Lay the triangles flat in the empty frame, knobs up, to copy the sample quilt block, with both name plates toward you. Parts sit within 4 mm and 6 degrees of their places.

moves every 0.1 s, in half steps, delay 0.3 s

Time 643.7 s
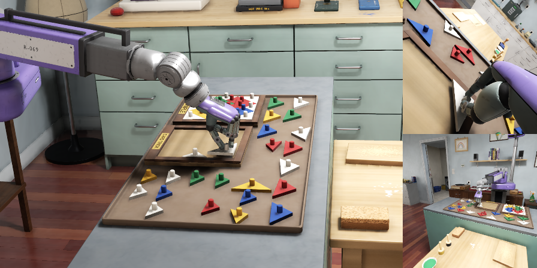C522 R506656632500600500600500498000t516539622i516561622m507532573r492529566l483530558e455603639

R501502490
R501502492
hold
hold
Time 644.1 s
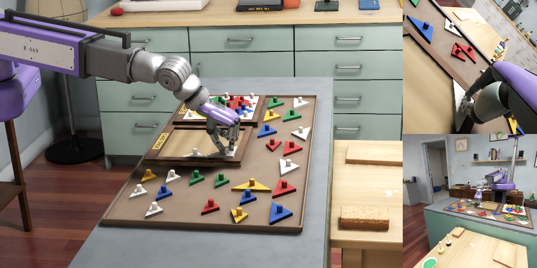C522 R506658631500600500600500498000t516539622i516561622m507532573r492529566l483530558e456605638

hold
Rt500504499i500497500r500500499
Rt500499500i500499500r500500501l500500501
Ri500501500r499500500l500500499
Rr500500499l501500500
Rt500500499i500502500r500500499l501500500
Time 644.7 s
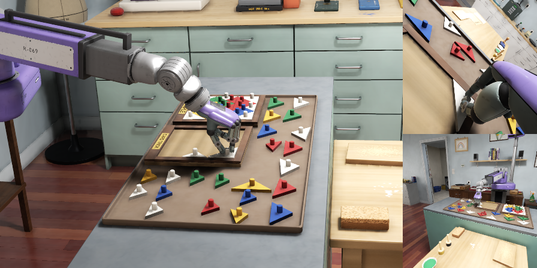C522 R506658631500600500600500498000t515538622i516562622m507532573r492529566l483530558e456605638

Rt500499499
R500494500t500495500i499505501m500500501r500500501l500500501
R500490500t500492500m500501507r499501504l500500505
R498476500i499503500m500502506r499501506
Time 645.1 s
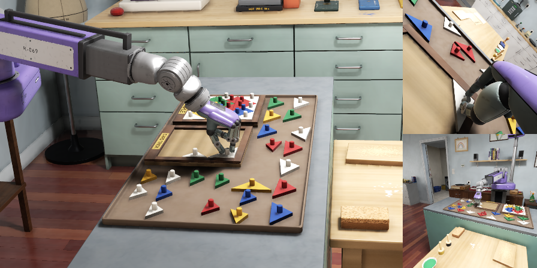C522 R506658631500600500600500498000t515537622i516563622m507532573r492529566l483530558e456605638

R500464500t500496500i499500500m500501505r499501506l499501509
R515464491500502500500i500499500m499501503r500502505
R536476483500504500500m499501503r500501503l500501505
R559488472500506500500m500501503r500501503l500502504
